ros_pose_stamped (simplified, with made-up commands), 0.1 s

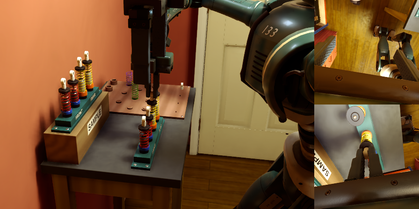R 405 -76 141, 0 -1 -100, -100 4 0, 9. L 316 366 388, 0 0 -100, 0 -100 0, 110. Base. Camera 218 835 547, 17 -89 -43, -98 -19 1
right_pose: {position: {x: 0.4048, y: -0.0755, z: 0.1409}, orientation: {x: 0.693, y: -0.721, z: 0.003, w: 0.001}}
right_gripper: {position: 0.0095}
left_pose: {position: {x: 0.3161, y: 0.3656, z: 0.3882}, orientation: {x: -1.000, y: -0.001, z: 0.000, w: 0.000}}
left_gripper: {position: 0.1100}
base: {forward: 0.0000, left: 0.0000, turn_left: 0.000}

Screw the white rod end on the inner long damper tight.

right_pose: {position: {x: 0.4056, y: -0.0760, z: 0.1410}, orientation: {x: 0.696, y: -0.718, z: 0.007, w: 0.000}}
right_gripper: {position: 0.0005}
left_pose: {position: {x: 0.3162, y: 0.3656, z: 0.3882}, orientation: {x: -1.000, y: -0.001, z: 0.000, w: 0.000}}
base: {forward: -0.0002, left: 0.0000, turn_left: 0.000}
